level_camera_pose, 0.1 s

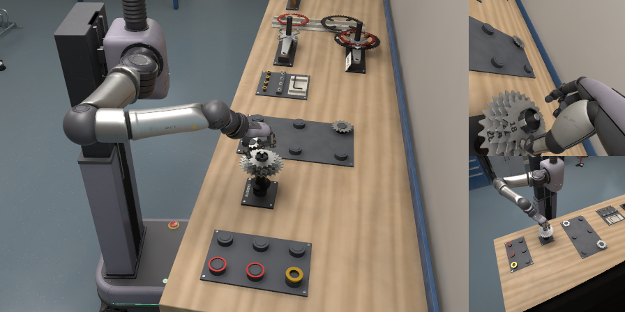R 72 763 998, 19 98 9, 89 -21 40, 39, tips 13 4 104, 12 75 105, 5 36 62, -8 34 55. Base. Camera 916, 0 62 79, 100 0 0
R518691500519598509589479540039t500500500i500500500m500500500r500500500 B500500500

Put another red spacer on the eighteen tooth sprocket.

R518690500519598509589479540032t500504500i500495500
